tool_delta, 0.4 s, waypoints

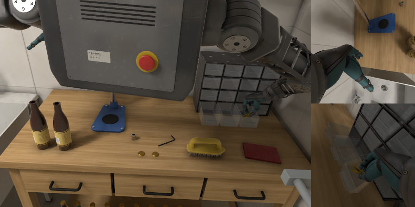R 514 653 997, 0 100 0, -60 0 80, 9, tips 15 33 124, 24 57 126, 6 57 125, -10 42 56. L -482 393 1013, -53 82 -23, -63 -56 -54, 96, tips 15 12 123, 21 -106 124, 4 -106 125, -13 -107 122. Base. Camera 1620, 3 53 85, 100 -6 0

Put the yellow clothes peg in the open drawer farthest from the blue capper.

R500500533500500500491t501513496i499493498m500495497r500500501 L500500500 B500500500
